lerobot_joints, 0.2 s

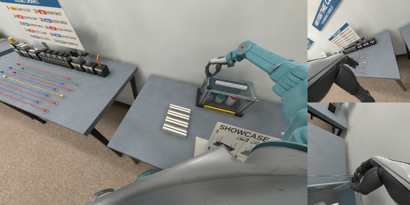R joints 70 67 -65 51 103 -53 -37, 544 -583 963, 0 0 -100, 98 20 0, 20, tips 15 30 124, 24 65 125, 6 65 125. L joints 67 70 -18 118 77 -105 34, 424 377 1212, 0 0 -100, -100 0 0, 96, tips 15 12 123, 21 -106 124, 4 -106 125. Torso joints 341. Base. Head -20 52. Camera 128 -25 1390, 58 -21 -79, -34 -94 0
{"right_j1.pos": 70.0, "right_j2.pos": 66.9, "right_j3.pos": -65.4, "right_j4.pos": 51.0, "right_j5.pos": 103.3, "right_j6.pos": -53.2, "right_j7.pos": -37.5, "right_grip.pos": 21, "right_thumb_x.pos": 15.0, "right_thumb_y.pos": 29.9, "right_thumb_z.pos": 123.9, "right_index_x.pos": 24.3, "right_index_y.pos": 64.6, "right_index_z.pos": 125.2, "right_middle_x.pos": 6.1, "right_middle_y.pos": 65.2, "right_middle_z.pos": 124.7, "left_j1.pos": 67.0, "left_j2.pos": 70.0, "left_j3.pos": -18.1, "left_j4.pos": 118.4, "left_j5.pos": 77.3, "left_j6.pos": -104.9, "left_j7.pos": 34.1, "left_grip.pos": 100, "left_thumb_x.pos": 15.2, "left_thumb_y.pos": 12.0, "left_thumb_z.pos": 123.1, "left_index_x.pos": 21.2, "left_index_y.pos": -105.7, "left_index_z.pos": 124.2, "left_middle_x.pos": 4.1, "left_middle_y.pos": -106.2, "left_middle_z.pos": 125.3, "t1.pos": 341.5, "forward.pos": 0.0, "left.pos": 0.0, "turn_left.pos": 0.0, "pan.pos": -19.9, "tilt.pos": 51.9}

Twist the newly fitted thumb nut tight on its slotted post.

{"right_j1.pos": 73.3, "right_j2.pos": 71.6, "right_j3.pos": -75.0, "right_j4.pos": 64.1, "right_j5.pos": 87.6, "right_j6.pos": -44.5, "right_j7.pos": -1.9, "right_grip.pos": 5, "right_thumb_x.pos": 16.3, "right_thumb_y.pos": 45.0, "right_thumb_z.pos": 119.8, "right_index_x.pos": 22.2, "right_index_y.pos": 55.7, "right_index_z.pos": 122.6, "right_middle_x.pos": 6.0, "right_middle_y.pos": 59.0, "right_middle_z.pos": 122.5, "left_j1.pos": 66.9, "left_j2.pos": 69.9, "left_j3.pos": -18.2, "left_j4.pos": 118.4, "left_j5.pos": 77.2, "left_j6.pos": -104.9, "left_j7.pos": 34.1, "left_grip.pos": 100, "left_thumb_x.pos": 15.2, "left_thumb_y.pos": 12.0, "left_thumb_z.pos": 123.1, "left_index_x.pos": 21.2, "left_index_y.pos": -105.7, "left_index_z.pos": 124.2, "left_middle_x.pos": 4.1, "left_middle_y.pos": -106.2, "left_middle_z.pos": 125.3, "t1.pos": 342.0, "forward.pos": 0.0, "left.pos": -0.1, "turn_left.pos": 0.0, "pan.pos": -19.8, "tilt.pos": 51.9}
